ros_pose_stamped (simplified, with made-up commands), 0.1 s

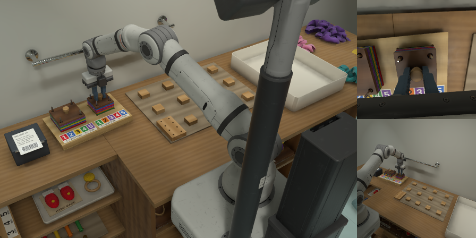R 764 154 86, 4 1 -100, 6 -100 -1, 22. Base. Camera -419 578 994, 63 -43 -64, -55 -83 2
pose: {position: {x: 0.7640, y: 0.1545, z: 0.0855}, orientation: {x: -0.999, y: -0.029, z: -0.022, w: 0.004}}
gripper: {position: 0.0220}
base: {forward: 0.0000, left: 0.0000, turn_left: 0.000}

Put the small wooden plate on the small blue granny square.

pose: {position: {x: 0.7639, y: 0.1547, z: 0.0835}, orientation: {x: -0.999, y: -0.029, z: -0.023, w: 0.004}}
gripper: {position: 0.0133}
base: {forward: -0.0001, left: 0.0000, turn_left: 0.000}
